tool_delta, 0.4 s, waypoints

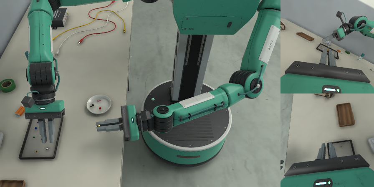R -297 744 471, 2 80 -60, -100 0 -4, 13. L -132 736 512, -99 0 -14, -14 -26 96, 6. Camera 830, 0 75 67, 100 0 0

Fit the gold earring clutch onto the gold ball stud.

R470559538496507506500 L499497500500500529494
